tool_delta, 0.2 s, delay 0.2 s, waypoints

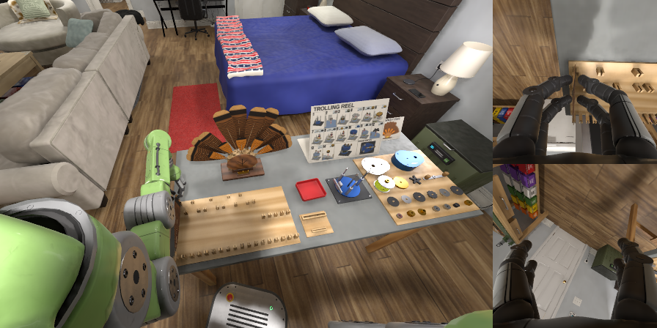R 773 527 -88, 64 77 -2, -50 44 75, 126, tips 18 -74 147, 18 74 147, -18 74 147, -18 -74 147. L -309 724 396, 6 94 -34, 99 0 17, 7, tips 19 12 147, 18 -11 146, -18 -12 147, -18 11 147. Base. Head 12 52. Camera 803, 0 79 62, 100 0 0

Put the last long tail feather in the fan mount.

R500500500t500500500i500500500m500500500r500500500 L501498506500500500500t500500500i500499500m500499499r500501500 B500500500 E500500
